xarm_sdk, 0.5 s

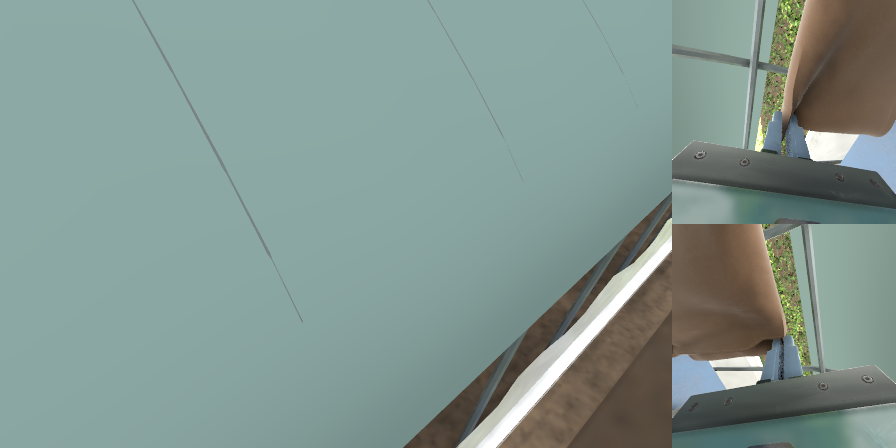R 838 -124 293, 97 2 -24, 24 0 97, 3. L 836 117 292, 97 2 -24, -24 0 -97, 7. Base. Camera 1309 -625 1065, -58 48 -66, 63 78 2
right.set_servo_cartesian([837.6, -123.8, 292.7, 103.8, -0.1, 91.0])
right.set_gripper_position(27)
left.set_servo_cartesian([835.5, 117.0, 292.3, -104.1, 0.3, -88.7])
left.set_gripper_position(58)
base.move(0.0, 0.0, 0.0)

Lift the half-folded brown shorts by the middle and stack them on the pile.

right.set_servo_cartesian([837.5, -124.0, 293.3, 103.6, -0.1, 90.9])
right.set_gripper_position(0)
left.set_servo_cartesian([835.4, 117.1, 293.0, -103.9, 0.2, -88.6])
left.set_gripper_position(38)
base.move(0.0, -0.2, 0.0)
